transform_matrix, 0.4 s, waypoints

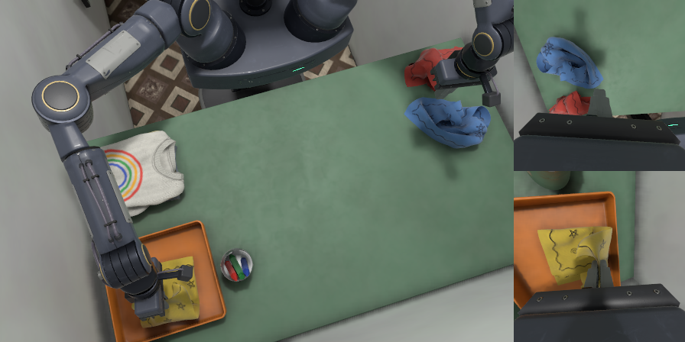R 662 -422 95, 38 -2 -93, 92 -6 38, 4. L 393 330 172, 0 0 -100, -17 -99 0, 0. Base. Camera 653 -196 984, -24 7 -97, 29 96 0
right matrix: 0.063 0.925 0.376 0.662 0.998 -0.058 -0.024 -0.422 0.000 0.376 -0.926 0.095; gripper: 0.004
left matrix: 0.986 -0.166 0.000 0.393 -0.166 -0.986 -0.004 0.330 0.001 0.004 -1.000 0.172; gripper: 0.000
base: 0.000 0.000 0.000

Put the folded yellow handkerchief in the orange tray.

right matrix: 0.073 0.920 0.385 0.636 0.997 -0.067 -0.031 -0.419 -0.002 0.387 -0.922 0.070
left matrix: 0.986 -0.166 0.000 0.393 -0.166 -0.986 -0.005 0.330 0.001 0.005 -1.000 0.172; gripper: 0.004
